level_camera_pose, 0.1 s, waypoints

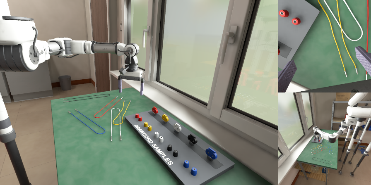R -35 320 816, -1 100 0, -97 -1 25, 110. Base. Camera 452, 1 37 93, 100 -3 0
R491580454499600500403499525110 B500500500

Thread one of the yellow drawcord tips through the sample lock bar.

R489587475500600500404500529070
